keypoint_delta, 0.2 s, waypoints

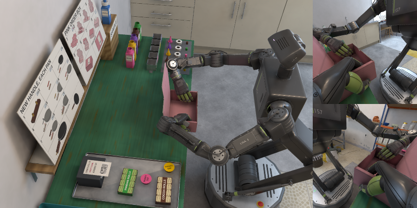R 222 1329 1335, 48 87 -9, 11 -16 -98, 11, tips 15 32 125, 21 57 126, 4 58 125, -13 52 122, -28 54 109. L 198 1332 1111, 48 88 3, -31 19 -93, 10, tips 18 -35 122, 22 -63 126, 4 -57 123, -11 -53 116, -24 -48 104. Base. Camera 2160, 1 72 69, 100 -2 0

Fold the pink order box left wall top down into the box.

R498512504511493491508494499t500504499i500500500m500500500r500500500l501500500 L499520499510494493512492502t499500500i500500500m500500500r500501500l501500500 B500500500
